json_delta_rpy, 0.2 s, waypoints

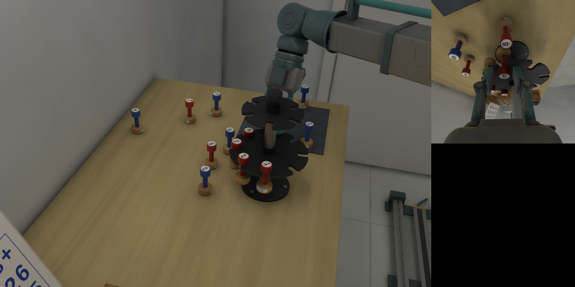R 623 -286 114, 11 41 -91, -96 26 0, 36. Base. Camera 526 562 664, 21 -79 -58, -96 -27 1

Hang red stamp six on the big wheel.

{"arm": {"position": {"x": 7.2, "y": -14.0, "z": 19.2}, "rotation": {"roll": 0.0, "pitch": -0.1, "yaw": 0.0}}}
